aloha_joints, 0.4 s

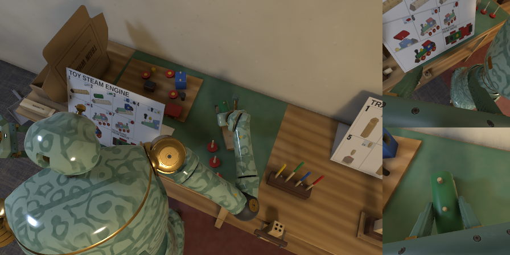R joints -44 29 62 128 -135 72 -26, 278 -559 61, 62 -14 -77, -23 -97 -1, 43. L joints 77 69 -57 134 -86 76 -56, 369 143 218, -5 -71 -70, -100 7 0, 84. Torso joints 242. Base. Camera -233 -185 1131, 42 -18 -89, -40 -91 -1
[1.351, 1.212, -0.987, 2.338, -1.502, 1.329, -0.983, 0.76, -0.769, 0.504, 1.085, 2.234, -2.350, 1.257, -0.456, 0.39, 0.242, 0.000, 0.000, 0.000]

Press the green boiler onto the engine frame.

[1.351, 1.212, -0.987, 2.339, -1.502, 1.329, -0.982, 0.76, -0.760, 0.495, 1.063, 2.224, -2.361, 1.240, -0.460, 0.30, 0.242, 0.000, 0.000, 0.000]
